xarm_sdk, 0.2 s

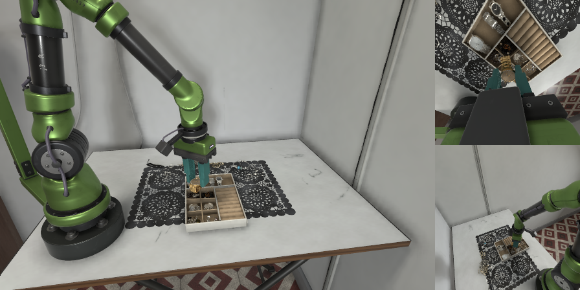R 232 -156 811, 7 1 -100, 13 -99 0, 32. Camera -150 -517 1156, 72 55 -43, 61 -79 -1
arm.set_servo_cartesian([231.7, -156.4, 811.4, -179.9, -3.8, 7.7])
arm.set_gripper_position(290)

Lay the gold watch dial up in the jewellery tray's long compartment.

arm.set_servo_cartesian([270.0, -132.0, 811.4, -179.9, -3.8, 27.2])
arm.set_gripper_position(245)
